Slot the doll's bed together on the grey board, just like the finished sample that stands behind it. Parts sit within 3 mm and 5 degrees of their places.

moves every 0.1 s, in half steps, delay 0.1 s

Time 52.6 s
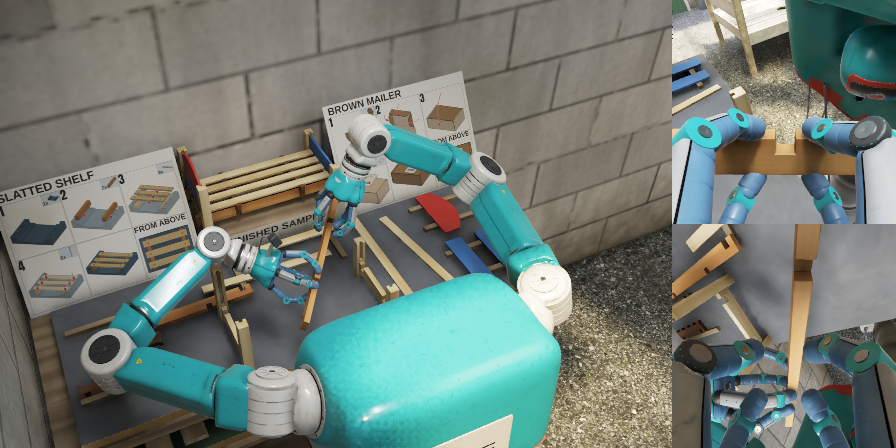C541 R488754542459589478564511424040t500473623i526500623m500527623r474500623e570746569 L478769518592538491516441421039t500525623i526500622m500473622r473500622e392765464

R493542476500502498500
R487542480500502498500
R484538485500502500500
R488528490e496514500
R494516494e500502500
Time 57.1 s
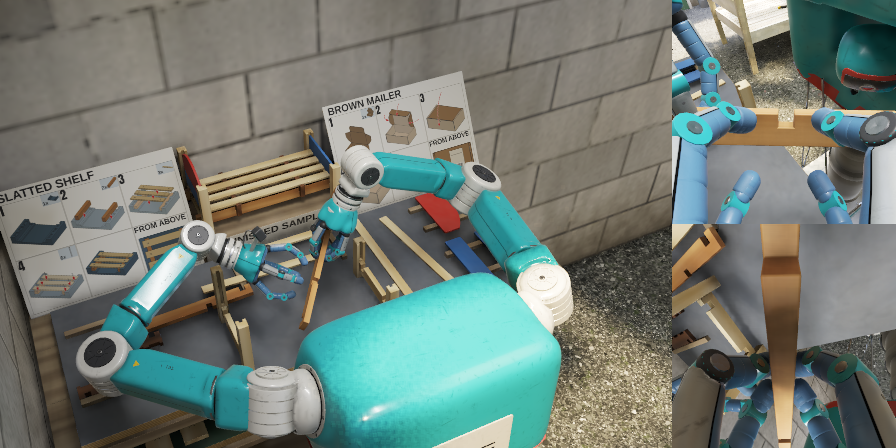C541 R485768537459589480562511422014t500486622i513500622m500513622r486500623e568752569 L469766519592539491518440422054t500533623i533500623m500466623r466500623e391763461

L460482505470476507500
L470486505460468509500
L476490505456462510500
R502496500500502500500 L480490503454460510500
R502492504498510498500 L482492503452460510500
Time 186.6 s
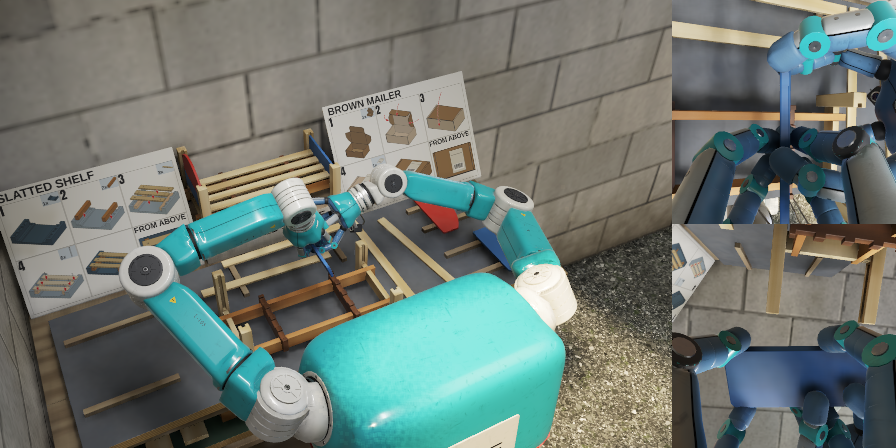C541 R476764548415532457518441421063t500462623i538500623m500538623r462500623e590771572 L477761541508588547520452586014t500514623i511500623m500487623r483500623e413728480

Ri484497496r516497496 Lt500501500m500506500r505500500
Ri484497496m501484496r516497496 Lm500501499r505500500
Ri484497496m501484496r516497496 Lt500495498i491500496m500507496r506500497
Ri484497496m501484496r516497496 Lt500485493i479500488m500519487r517500489
Ri484497496m501484496r516497496 Lt500479487i470500479m500529478r527500480
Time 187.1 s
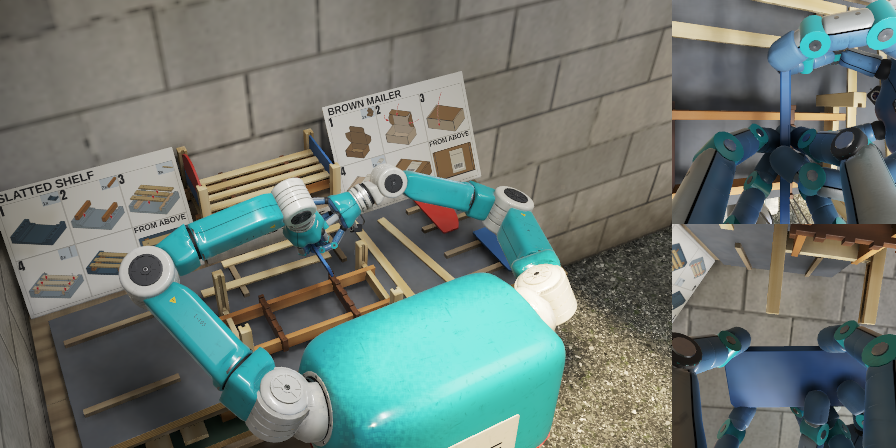C541 R476764548415532457518441421063t500462623i538500623m500538623r462500623e590771572 L477761541508588547520452586011t500514623i511500623m500490624r487500624e413728480

Ri484497496m501484496r516497496 Lt500479486i470500477m500531476r529500478
Ri484497497r516497496 Lm500529477r528500479
Ri484497497r516497496 Lm500529477
Ri484497496m501484496r516497496 L502496498
Ri484497496m501484496r516497496
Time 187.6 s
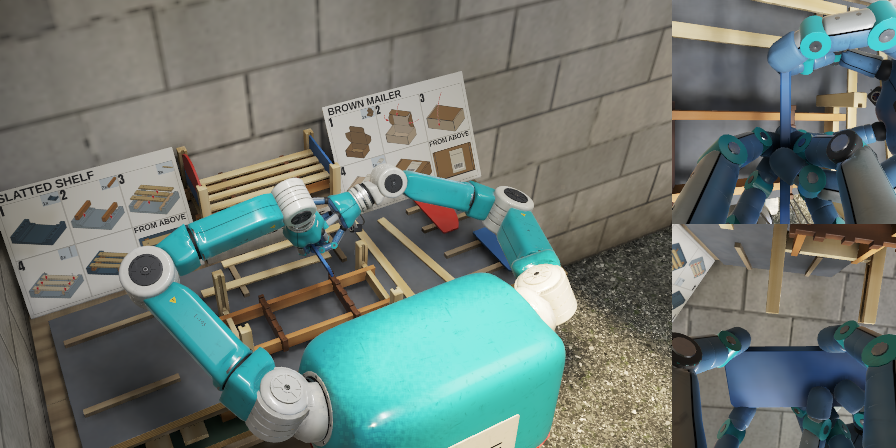C541 R476764548415532457518441421063t500462623i538500623m500538623r462500623e590771572 L477762541508588547520452586005t500510622i508500622m500492622r489500622e413728480

Ri484497496m501484496r516497496
Ri484497496m501484496r516497496
Ri484497497r516497496
Ri484497497r516497496 L502496496
Ri484497497r516497496
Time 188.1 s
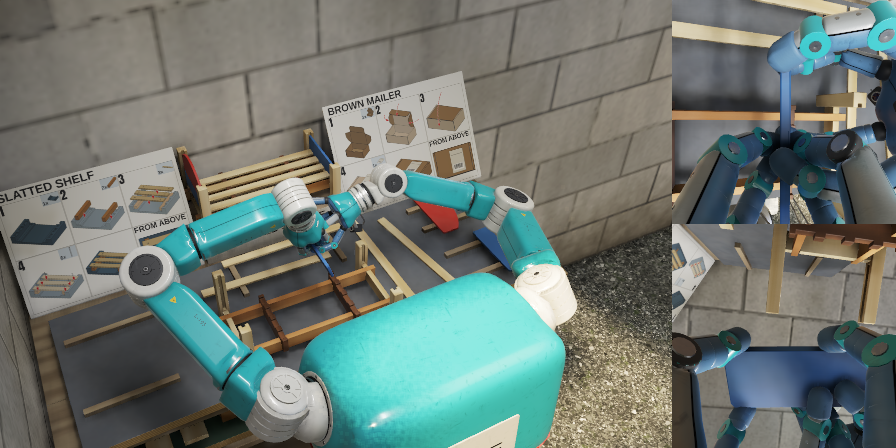C541 R476764548415532457518441421063t500462623i538500623m500538623r462500623e590771572 L477761541508588547520453586005t500510622i508500622m500492622r489500622e413728480

Ri484497496r516497496
Ri484497496r516497496 L502496498
Ri484497496r516497496
Rt500506500i492498499m500492499r508498499
Rt500499500i500500501m500499500r501500500
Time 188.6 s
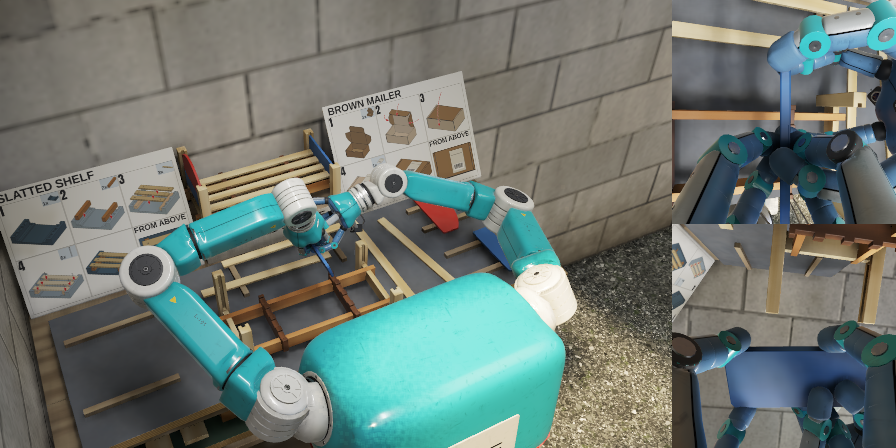C541 R476764548415532457518441421063t500462623i538500623m500538623r462500623e590771572 L477761541508588547520452586005t500510622i508500622m500492622r489500622e413728480

Rt500498500i502500500m500501500r499500500 Lm499529477r527499480
Rt500497500i502500500m500502500r498500500
Rt500497500i503500500m500503500r497500500
Rt500497500i503500500m500503500r497500500
Rm500503500r497500500
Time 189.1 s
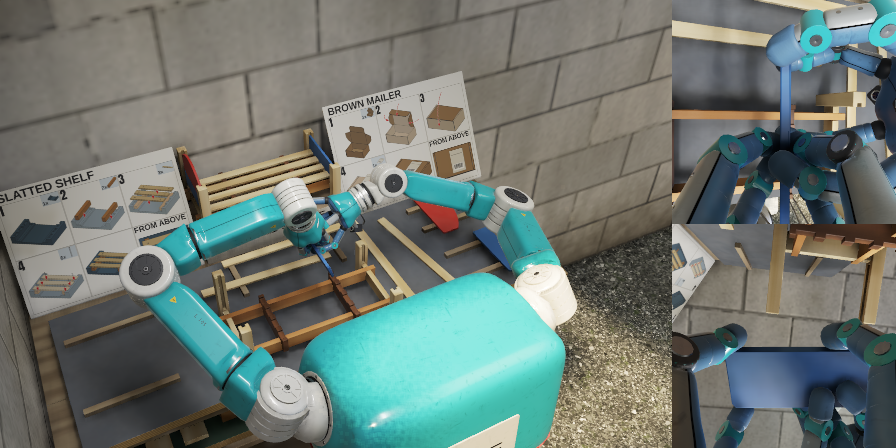C541 R476764548415532457518441421070t500458623i541500623m500541623r459500623e590771572 L477761541508588547520452586005t500510622i508500622m500492622r489500622e413728480

Li471499477m499529477r527499480
Rm500501500r499500500 Li471499477m499529477r527499480
Li471499477m499529477r527499480
Ri501500500 Li471499477m498529477r527499480
Li471499477m498529477r527499480
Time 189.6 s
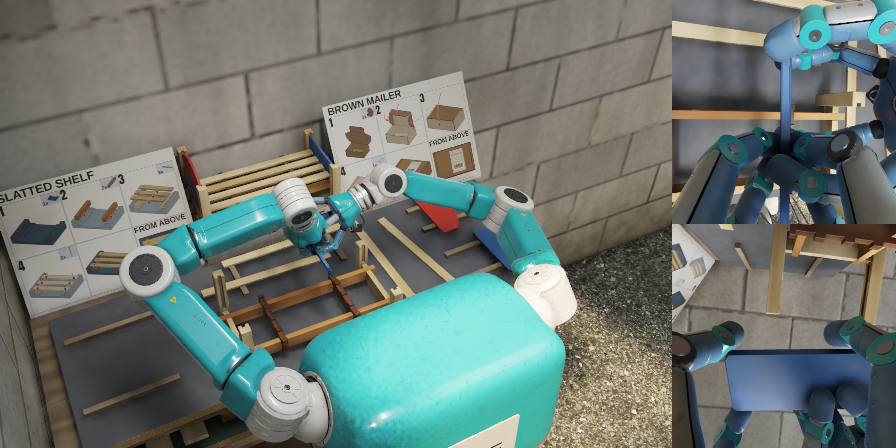C541 R476764548415532457518441421074t500457623i543500623m500544623r456500623e590771572 L477761541508588547521452586005t500510622i508500622m500492622r489500622e413728480

R506494500 Li471499477m498529477r527498480
R512492504t500499500 Li471498477m498529477r527498480
R526488509 Li471498477m498529477r527498480
R540484515 Lt499480486i471498477m498529477r527498480
R545478520494500498500 Lt499480486i471498477m498529477r527498480
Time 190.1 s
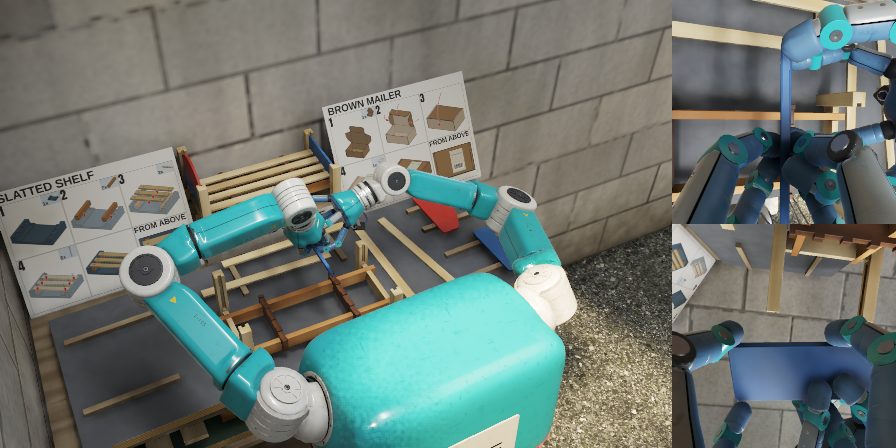C541 R479763550415532457518441421075t500456623i544500623m500545623r456500623e592771572 L477761541508588547520452586005t500510622i508500622m500492622r489500622e413728480

R543478515486502492500 L500496496t499480486i471498477m498529477r527498480
R532480503478504485500 L490496492496500506500t499480486i471498477m498529477r527498480
R514482490467506477500e510474502 L477496481492502514500t499480486i471498477m498529477r527498480
R503484482457508473500e496468504 L457494469485502522500t499480486i471498477m498529477r527498480
R495488476451510466500 L434494454477500533500t499480486i471498477m498529477r527498480
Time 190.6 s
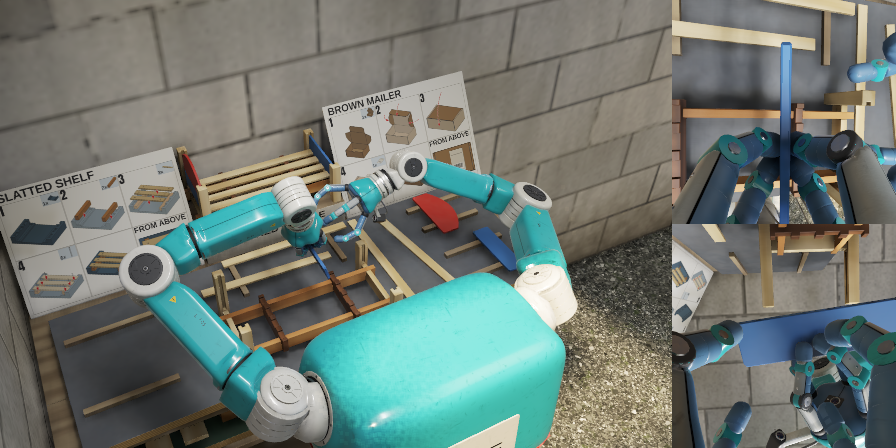C541 R488758552417534455508428431075t500456623i544500623m500544623r456500623e599768572 L474761540504590544523456587005t500510622i508500622m500492622r489500622e413727479

R491490472449512464500 L418492445473500543500t499480486i471498477m498529477r527498480
R489488472449512466500 L410490439468500549500t499480486i471498477m498529477r527498480e497466472
R491488472449510466500 L408494437466500549500i471498477m498529477r527498481e501452462
R491488472447510464500 L412498439468500547500t499480486i471498477m498529477r527498480e507444456
R491490472447510464500 L426506447473500539500t499480486i471498477m498529477r527498480e509452462
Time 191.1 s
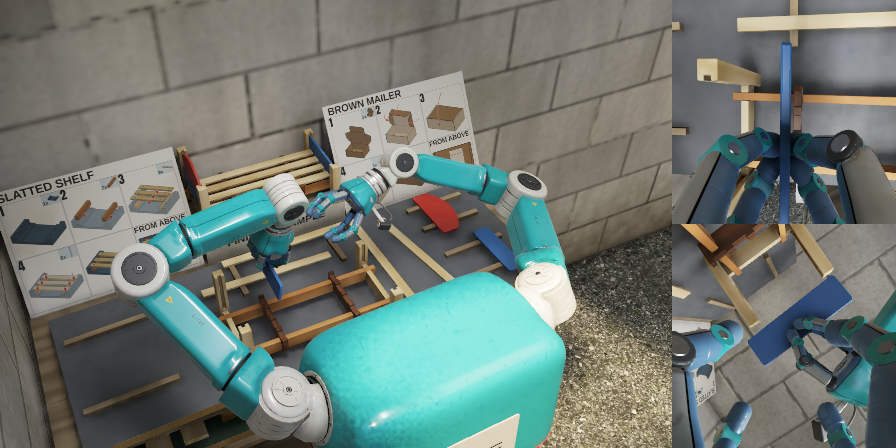C541 R486756545424535446476407473075t500456623i544500623m500544623r456500623e595761573 L452760524470593519534492594005t500510622i508500622m500492622r489500622e412718471

R491490472447512466500 L447514460481500527500t499480486i471498477m497529477r527498480e507468474
R491488474449512466500 L469516475487500516500t499480486i471498477m497529477r527498480e506480486
R491490472449510466500 L486516488494500508500t499480486i471498477m497529477r527498480e506488494
R489490472449510466500 L496512496t499480486i471498477m497529477r527498480e504494500
R491490472449510464500 Lt499480486i471498477m497529477r527497480
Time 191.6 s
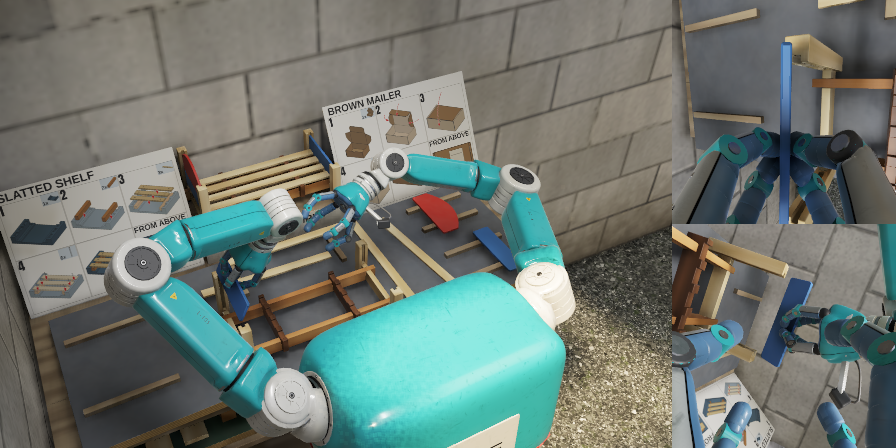C541 R483754538429531437446419521075t500456623i544500623m500544623r456500623e591757573 L439764515450586504533514593005t500510622i508500622m500492622r489500622e414710465

R491488474451510466500e486510500 Lt499480486i471498477m497529477r527497480
R493492476455510470500e488526500 Lt499480486i471498477m497529477r527497480
R495494480463508477500e492524500 Lt499480486i471498477m497529477r527497480
R497492484475506483500e496510500 Lt499480486i471497477m497529477r527497480
R498494490486504490500 Lt499480486i471497477m497529477r527497480
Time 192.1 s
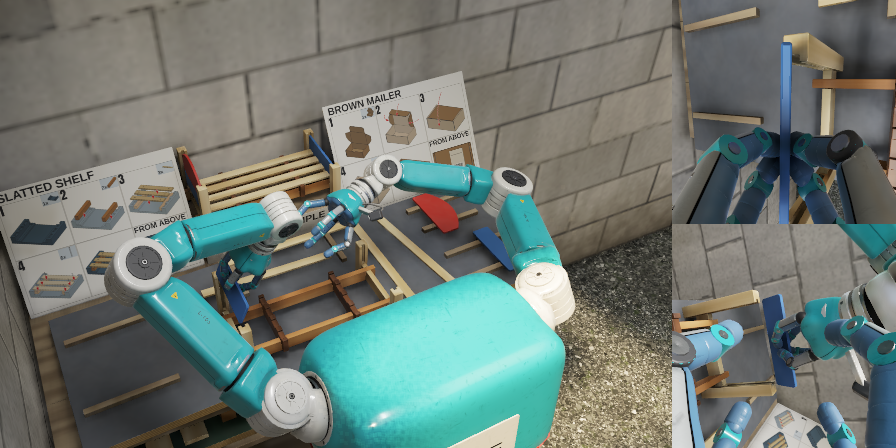C541 R481752531431522431430454555075t500456623i544500623m500544623r456500623e588760573 L439765515450586504533515593005t500510622i508500622m500492622r489500622e414710465

Lt499480486i471497477m497529477r527497480
R500498498498500500500 Lt499480486i471497477m497529477r527497480
Lt499480486i471497477m497529477r527497480
Lt499480486i471497477m497529477r527497480
Lt499480486i471497477m497529477r527497480
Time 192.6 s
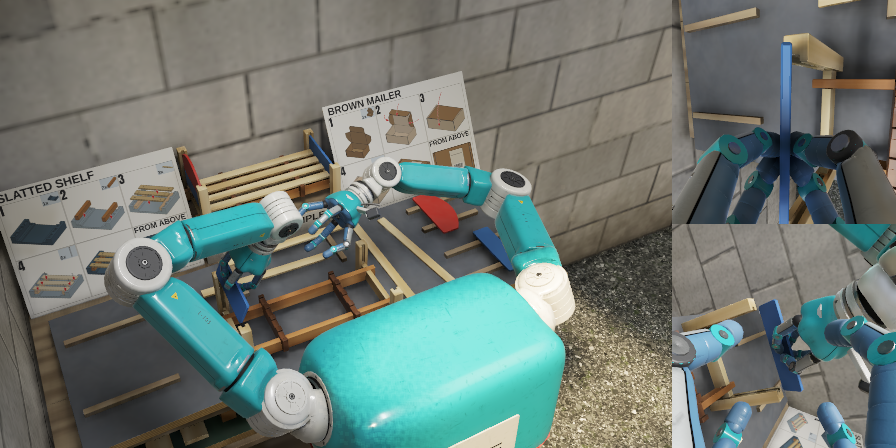C541 R480752530431521431429461559075t500456623i544500623m500544623r456500623e587760573 L439765515450586504533514593005t500510622i508500622m500492622r489500622e414710465

Lt499480486i471497477m497529477r527497480
L504498498t499480487i471497477m497529477r527497480
L506500498t499480487i471497477m497529477r527497480
L506502498t499480487i471497477m497529477r527497480
L504502498t499480486i471497477m497529477r527497480
L502504498t499480486i471497477m497529477r527497480
L502504498t499480486i471497477m497529477r527497480
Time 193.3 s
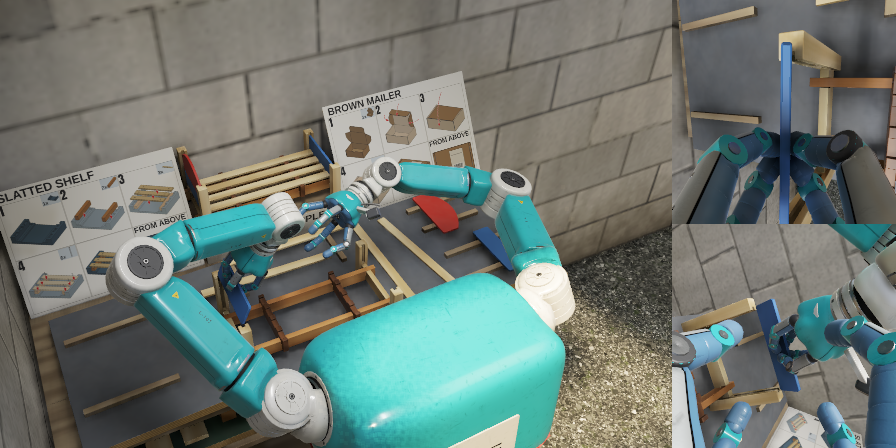C541 R480752530431521431429461559075t500456623i544500623m500544623r456500623e587760573 L440766515450586504533514593005t500510622i508500622m500492622r489500622e414710465

L502502500t499480486i471497477m497529477r527497480
L502502500t499480487i471497477m497529477r527497480
L504500500t499480487i471497477m497529477r527497480
L504498500502500500500t499480487i471497477m497529477r527497480
L500496498506500488500t499480486i471497477m497529476r527497480
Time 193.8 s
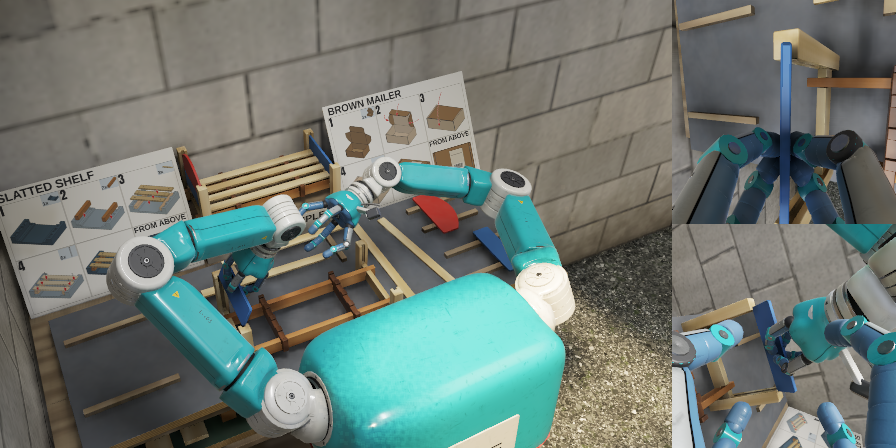C541 R480752530431521431429461559075t500456623i544500623m500544623r456500623e587760573 L440767515450586504533515593005t500510622i508500622m500492622r489500622e414710466

L494496494511500476500t499480486i471497477m497529477r527497480
L490496492513500470500t499480486i471497477m497529477r527497480
L492496492513500470500t499481486i471497477m496529477r527497480
L492498494513500470500t499481487i471497477m496529477r527497480
L490500494515500470500t499481487i471497477m496529477r527497480
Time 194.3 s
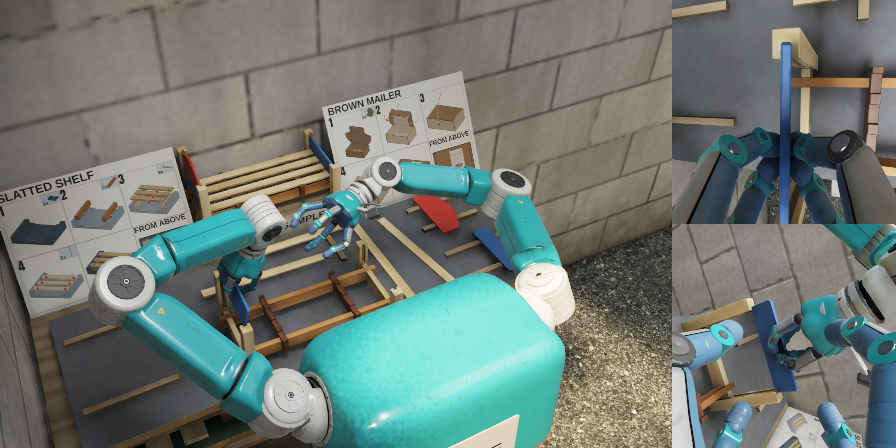C541 R480752530431521431429461559075t500456623i544500623m500544623r456500623e587760573 L439767514467593513534499594005t500510622i508500622m500492622r489500622e407714456

L490502494513500472500t499481487i471497477m496529477r527496480e474516445
L492502494511500476500t499481487i471497477m496529477r526496481
L496504494507500484500t499481487i471497478m496529478r526496482
L498506496t499481487i472497477m496529477r527496480
L500502498t499481487i472497477m496529477r527496480
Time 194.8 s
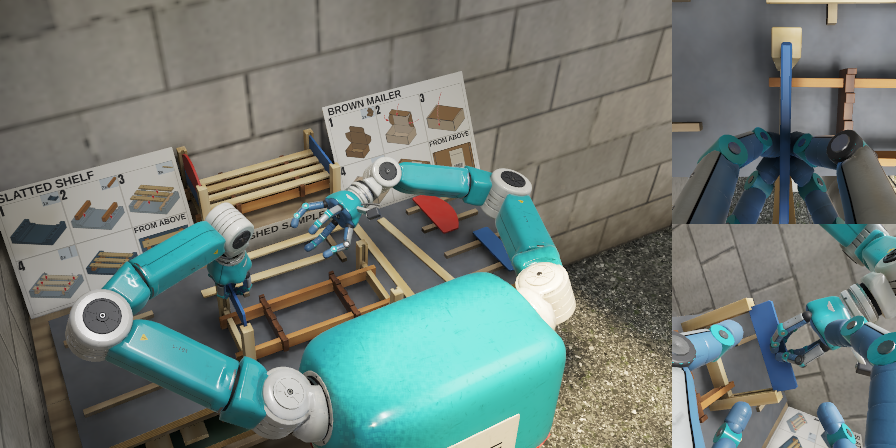C541 R480752530431521431429461559075t500456623i544500623m500544623r456500623e587760573 L437768513488596524532481593005t500510622i508500622m500492622r489500622e401718444

Lt499481487i472496478m496529477r527496480
R502496498 L500498498t499481487i472496478m496529477r527496481
Lt499481487i472496478m496529477r526496481
Lt499481487i472496477m496529477r527496480
Lt499481487i472496477m496529477r527496480
L500498498t499481487i472496477m496529477r527496480
L500502498t499481487i472496478m496529477r527496481
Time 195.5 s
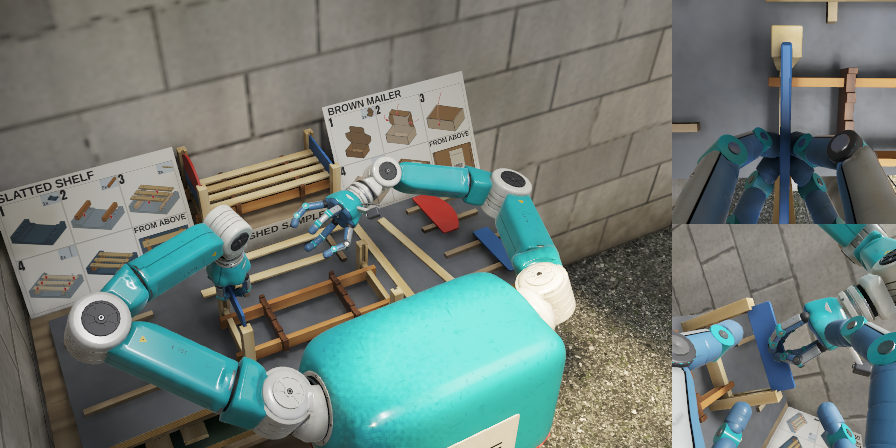C541 R480751530431521431429461559075t500456623i544500623m500544623r456500623e587760573 L437769513489596524532481593005t500510622i508500622m500492623r489500622e400719443

L500510498t499481487i472496478m496529477r527496481
L500520498t499481487i472496478m496529477r527496481
L500530498t499481487i472496478m496529477r527496481
L502538496t499481487i472496478m496529477r526496481
L502544498500500498500t499481487i472496478m496529477r526496481
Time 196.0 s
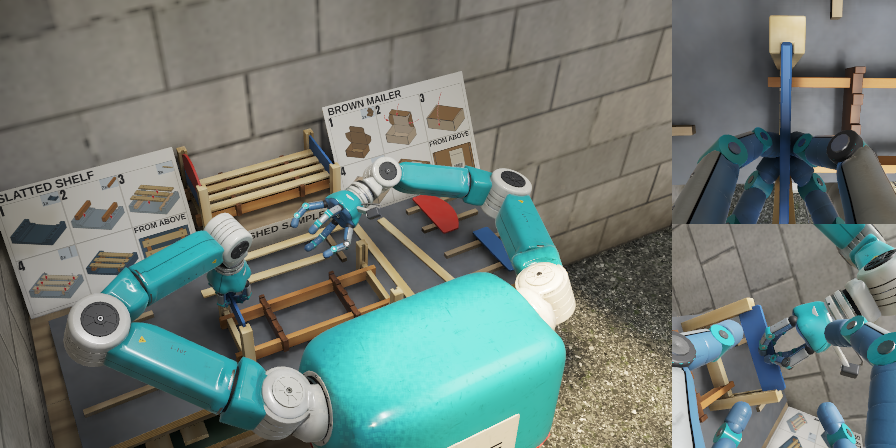C541 R480751530431521431429461559075t500456623i544500623m500544623r456500623e587760573 L437775513488596524532481593005t500510622i508500622m500492623r489500622e400720444

L502546498t499481487i472496477m496529477r526496481
L502544498t499481487i472496478m496529477r527496480
L502542498t499481487i472496478m496529477r527496480
L502536498t499481487i472496478m496529477r527496480
L502526496t499481487i472496478m496529477r527496480
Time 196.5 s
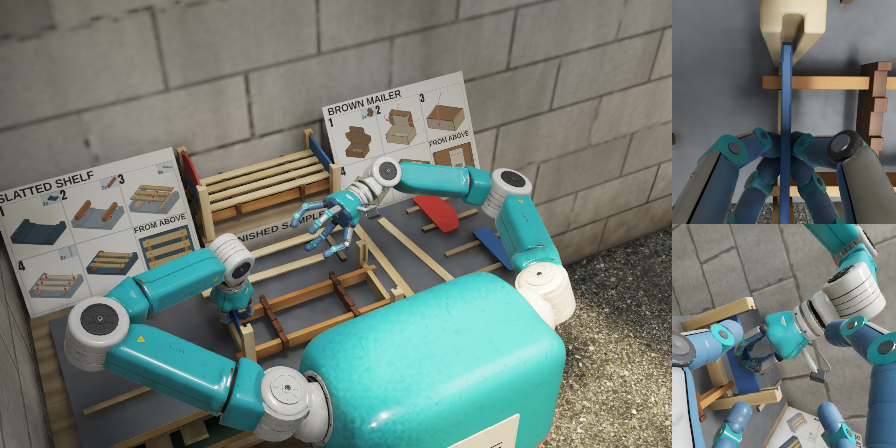C541 R480752530431521431429461559075t500456623i544500623m500544623r456500623e587760573 L437788513489597523532481593005t500510622i508500622m500492623r489500622e398725446

L502516498t499481487i472496478m496529477r526496481
L502510498t499481487i472496478m496529477r526496481
Lt499481487i472496478m496529477r527496480
Lt499481487i472496478m496529477r527496481
Lt499481487i472496478m496529477r526496481
Lt499481487i472496478m496529477r526495481
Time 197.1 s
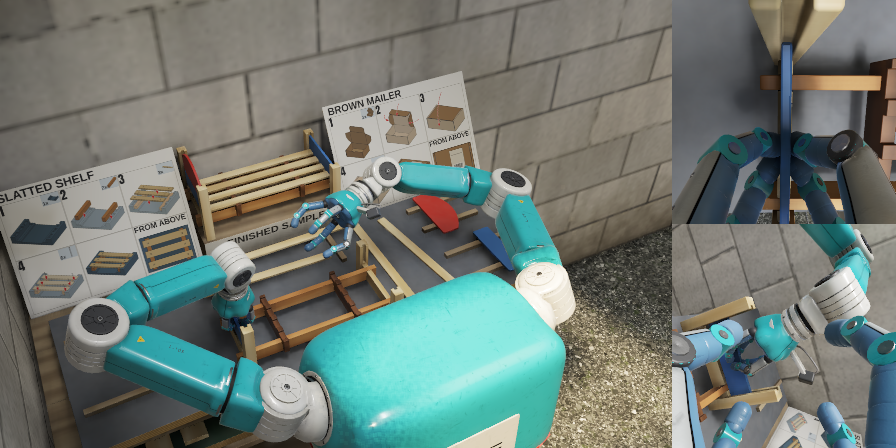C541 R480751530431521431429461559075t500456623i544500623m500544623r456500623e587760573 L437792513489597523532481593005t500510622i508500622m500492623r489500622e397727447

Lt499481487i472496478m495529477r526495481
Lt499481487i472496478m495529477r526495481
Lt499481487i472496478m495529477r526495481
Lt499481487i472496478m495529477r526495481
Lt499481488i472496478m495529477r526495481
Lt498481488i472496478m495529477r526495481
Lt498481487i472496478m495529477r526495481
Lt498481487i472495478m495529477r526495481
Lt498481487i472495478m495529477r526495482
Lt498481487i472495478m495529477r526495482
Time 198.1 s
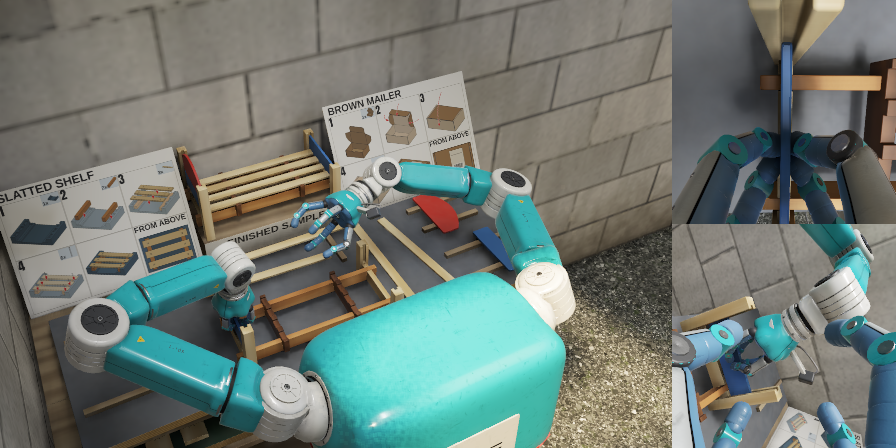C541 R480751530431521431429461559075t500456623i544500623m500544623r456500623e587760573 L437792513489597523532481593005t500510622i508500622m500492623r489500622e397727447

Lt498481487i472495478m495529477r526495481
Lt498481487i472495478m495529477r526495481
Lt498481488i472495479m495529477r526495482
Lt498481488i472495479m495529477r526495482
Lt498481488i473495479m495529477r526495482
Lt498481487i473495478m495529477r526495481
Lt498481487i473495478m495529477r526495481
Lt498481487i473495478m495529477r526495481
Lt498481488i473495479m495529477r526495482
Lt498481488i473495479m495529477r526495482
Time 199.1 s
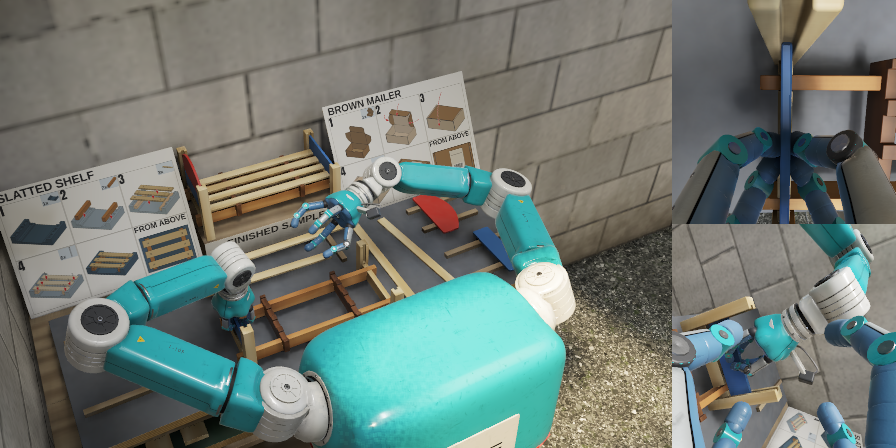C541 R480751530431521431429461559075t500456623i544500623m500544623r456500623e587760573 L437792513489597523532481593005t500510622i508500622m500492623r489500622e397727447

Lt498481488i473495479m495529477r526495482
Lt498481487i473495478m495529477r526495481
Lt498481487i473495478m495529477r526495481
Lt498481487i473495479m495529477r526495482
Lt498481488i473495479m495529477r526495482
Lt498481488i473495479m495529477r526495482
Lt498481488i473495479m495529477r526495482
Lt498481487i473495479m495529477r526495482
Lt498481487i473495479m495529477r526495482
Lt498481487i473495479m494529477r526495482
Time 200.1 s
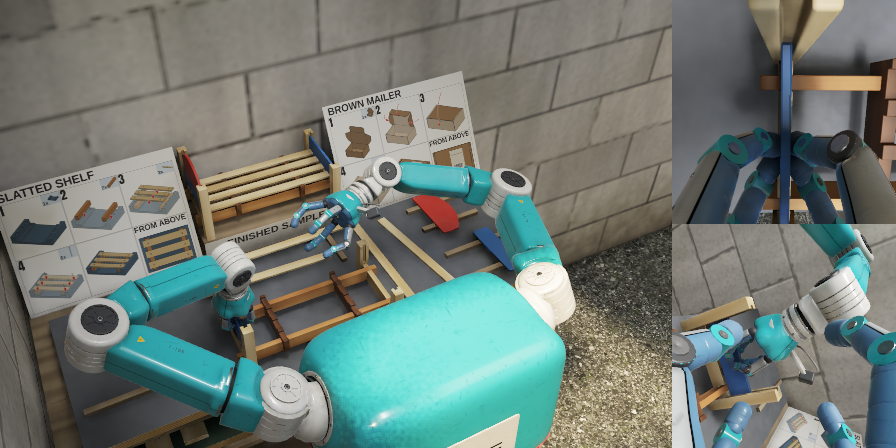C541 R480751530431521431429461559075t500456623i544500623m500544623r456500623e587760573 L437792513489597523532481593005t500510622i508500622m500492623r489500622e397727447

Lt498481487i473495479m494529477r525494482
Lt498482488i473495479m494529477r525494482
Lt498482488i473495479m494529477r526494482
Lt498482488i473495479m494529477r526494482
Lt498482487i473495479m494529477r525494482
Lt498482487i473495479m494529477r525494482
Lt498482488i473495479m494529477r526494482
Lt498482488i473495479m494529477r525494482
Lt498482488i473495479m494529477r525494483
Lt498482488i473494479m494529477r525494483
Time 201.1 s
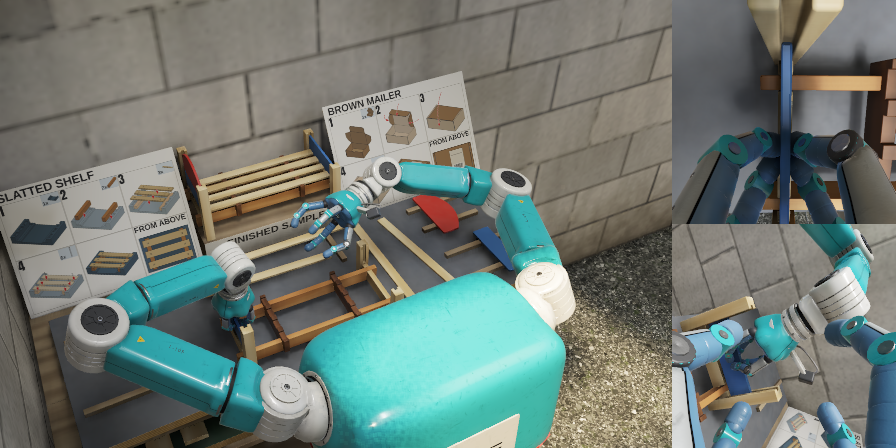C541 R480751530431521431429461559075t500456623i544500623m500544623r456500623e587760573 L437792513489597523532481593005t500510622i508500622m500492623r489500622e397727447

Lt498482488i473494479m494529477r525494482
Lt498482488i473494479m494529477r525494482
Lt498482488i473494479m494529477r525494482
Lt498482488i473494479m494529477r525494482
Lt498482488i473494479m494529477r525494482
Lt498482488i473494479m494529477r525494482
Lt498482488i473494479m494529477r525494482
Lt498482488i473494479m494529477r525494483
Lt498482488i473494479m494529477r525494483
Lt498482488i473494479m494529477r525494482
Lt498482488i473494479m494529477r525494482
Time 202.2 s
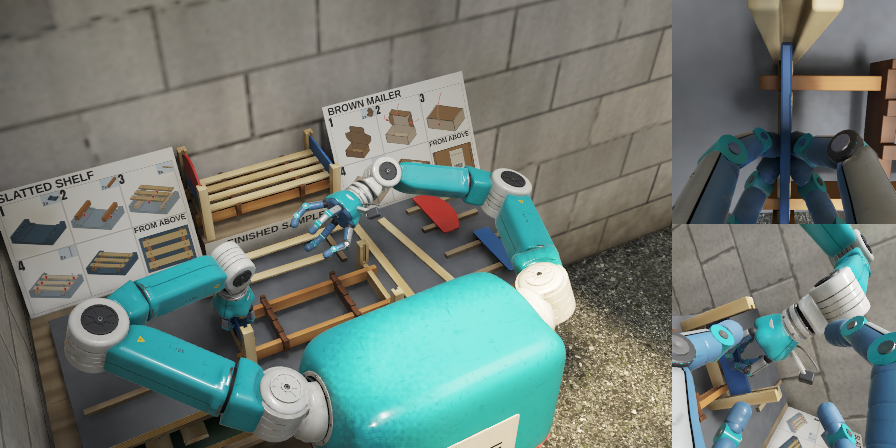C541 R480751530431521431429461559075t500456623i544500623m500544623r456500623e587760573 L437792513489597523532481593005t500510622i508500622m500492623r489500622e397727447

Lt498482488i473494479m494529477r525494483
Lt498482488i474494479m494529477r525494483
Lt498482488i474494479m494529477r525494483
Lt498482488i474494479m494529477r525494483
Lt498482488i474494479m494529477r525494483
Lt498482489i474494480m494529477r525494483
Lt498482489i474494480m494529477r525494483
Lt498482489i474494480m493529477r525494483
Lt498482488i474494480m493529477r525494483
Lt498482488i474494480m493529477r525494483
Lt498482488i474494480m493529477r525493483
Lt498482488i474494480m493529477r525493483
Lt498482488i474494480m493529477r525493483
Lt498482488i474494480m493529477r525493483
Lt498482488i474494480m493529477r525493483
Lt498482488i474494480m493529477r525493483
Lt498482488i474494480m493529477r525493483
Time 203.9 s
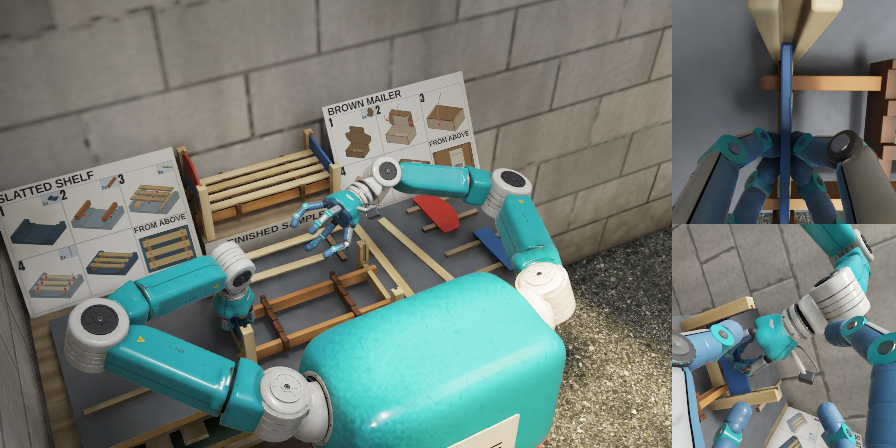C541 R480751530431521431429461559075t500456623i544500623m500544623r456500623e587760573 L437792513489597523532481593005t500510622i508500622m500492623r489500622e397727447

Lt498482488i474494480m493529477r525493483
Lt498482488i474494480m493529477r525493483
Lt498482488i474493480m493529477r525493483
Lt498482488i474493480m493529477r525493483
Lt498482488i474493480m493529477r525493483
Lt498482488i474493480m493529477r525493483
Lt498482488i474493480m493529477r525493483
Lt498482488i474493480m493529477r525493483
Lt498482488i474493480m493529477r525493483
Lt498482488i474493480m493529477r525493483
Lt498482488i474493480m493529477r525493483
Lt498482488i474493480m493529477r525493483
Lt498482488i474493480m493529477r525493483
Lt498482488i474493480m493529477r525494483
Lt498482488i474493480m493529477r525494483
R504498500502500500500 Lt498486491i480498486m497524483r519498488
R516498507506502494500 Lt499495497i493498496m498508495r507498496
R532498515512506488500 Lt500501500i501500500m500499500r499500500
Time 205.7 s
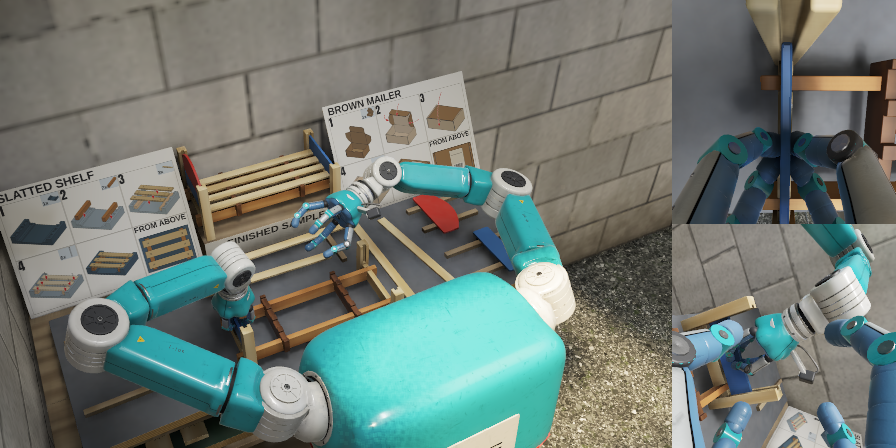C541 R481752531431522431429461559075t500456623i544500623m500544623r456500623e588760573 L437792513489597523532481593006t500511622i508500622m500492623r489500622e397727447

R555500528525512483500 Lt500502500i502500500m500498500r498500500
R577502541535516475500 Lt500503500i503500500m500497500r497500500
R592504549541520467500 Lt500504500i504500500m500496500r496500500
R602504556545522464500e593408467 L500492498t500513500i515500500m500485500r487500500
R606504558545524464500e587418459 L500480498t500515500i516500500m500483499r486500500e504486494
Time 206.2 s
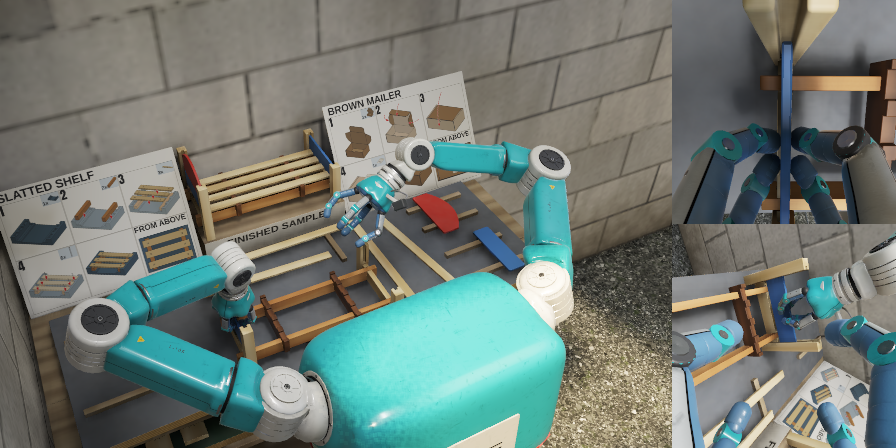C541 R500754542431555453429460558075t500456623i544500623m500544623r456500623e605743571 L437792513489597523532481593015t500516623i513500623m500487623r485500623e397727447

R604506556545524464500e573438458 L500464500t500509500i512500500m500487500r490500500
R604506558547522462500e563448458 L500448500m500494500
R604506558547522462500e555460460 L500436500
R604506556545524462500e549470462 L500430502
R602508556545524464500e543478465 L504432510
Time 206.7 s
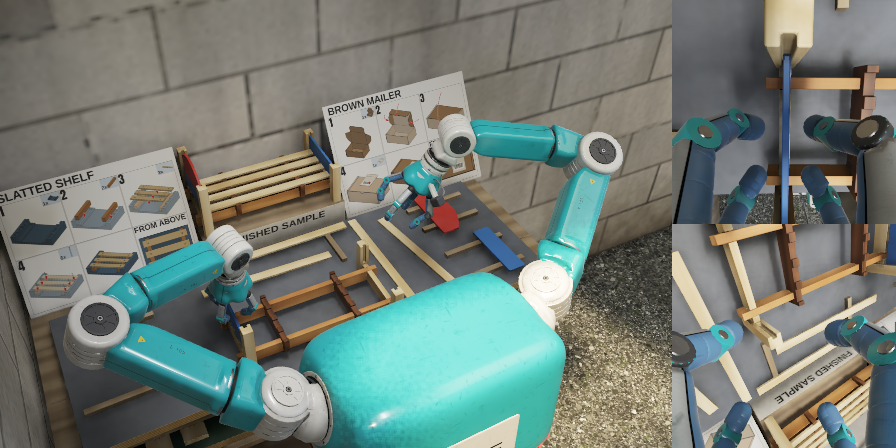C541 R529757559450587499428459556075t500456623i544500623m500544623r456500623e625727560 L437779513489597524532481593040t500527623i526500623m500473623r473500623e399723445

R592508551541520465500e535484471 L509444528502500500500
R580506547537518469500 L516458551504500500500
R559504534527514477500 L523476577506500498500
R539502521519508485500 L529492595510500496500
R520502511510504492500 L533512599510500496500
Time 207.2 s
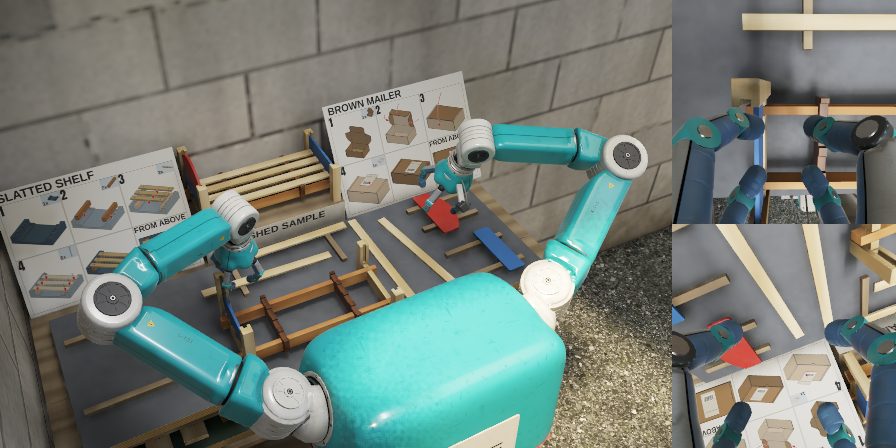C541 R550759573476591535427460555075t500456623i544500623m500544623r456500623e634723553 L441768527490596527532477592040t500527623i527500623m500473623r473500623e403718453

L531526595510502496500
L529548589510502496500
R500496498 L525564579508500496500e524532565
L524570569508500496500e522534557
L520566557508502498500
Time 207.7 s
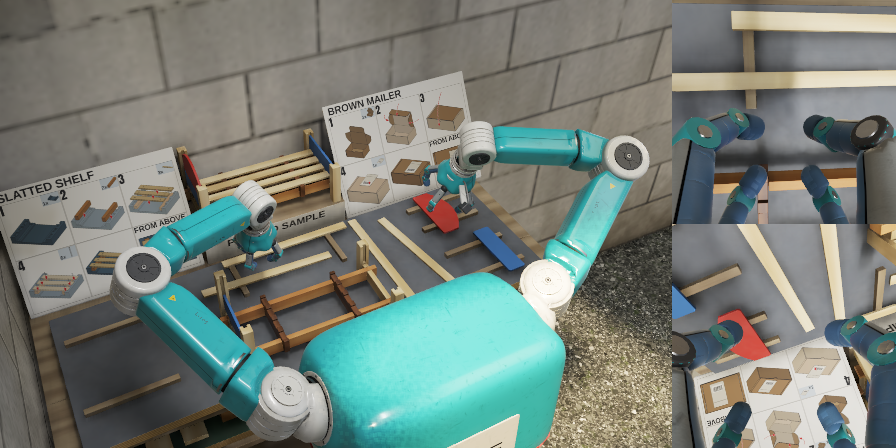C541 R552759574478590538427460555075t500456623i544500623m500544623r456500623e635723552 L448780552494594534531469590040t500527623i527500623m500473623r473500623e410724474

L515550541506502498500
L509532524504500498500
L504512510
L502502502
hold
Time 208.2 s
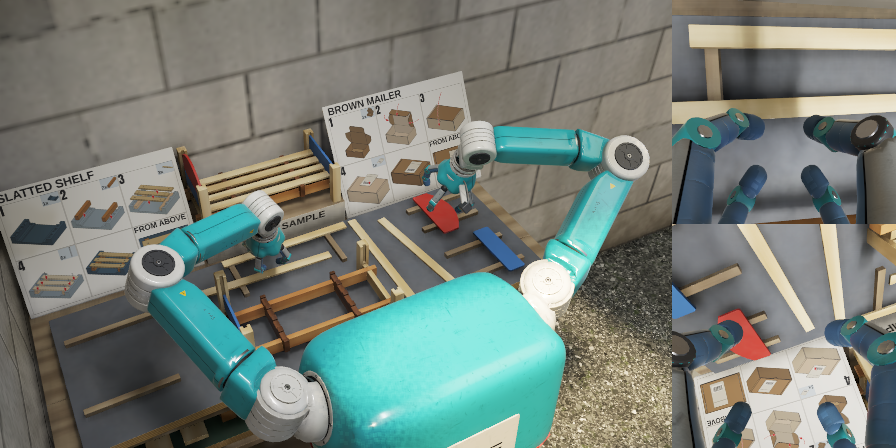C541 R552759574478590538427460555075t500456623i544500623m500544623r456500623e635723552 L450790561495593537531466589040t500527623i527500623m500473623r473500623e413731482

R500498498
Lt500505500i505500500m500495500r495500500
L498502504492500500500
L496512510484500497500
L491526520472498497500
L487538526462498497500
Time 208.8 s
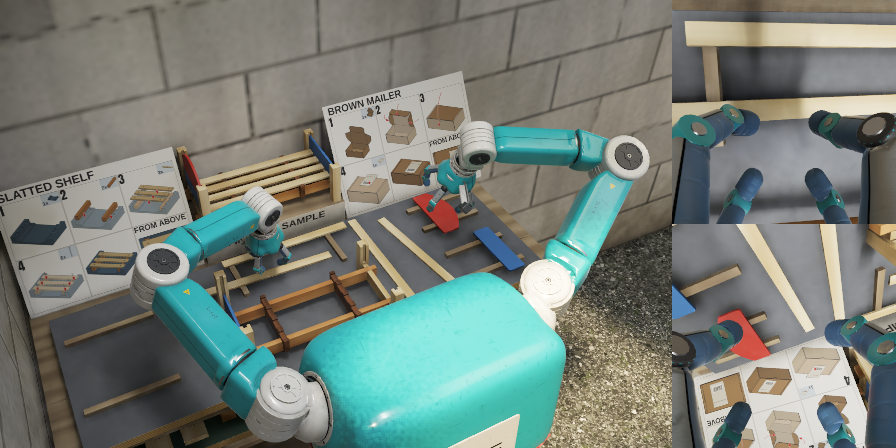C541 R552759574478590538427460555075t500456623i544500623m500544623r456500623e635723552 L450792562496595532531471591049t500531623i531500623m500469623r469500623e415732484

L489546526462498497500
L491548522466498497500
L494544512478500497500
L496538504490500498500
L498528500
